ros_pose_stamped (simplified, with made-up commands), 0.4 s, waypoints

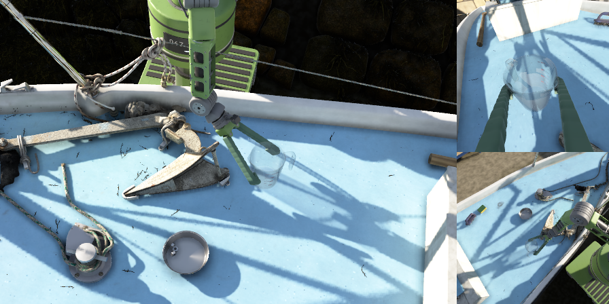R 618 412 77, 24 76 -60, 95 -31 0, 122. Camera 1634 431 1747, -53 -8 -85, -22 97 5
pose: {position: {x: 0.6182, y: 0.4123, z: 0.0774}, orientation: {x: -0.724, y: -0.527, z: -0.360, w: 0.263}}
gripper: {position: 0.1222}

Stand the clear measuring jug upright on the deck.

pose: {position: {x: 0.6190, y: 0.4123, z: 0.0782}, orientation: {x: -0.726, y: -0.525, z: -0.358, w: 0.265}}
gripper: {position: 0.1400}
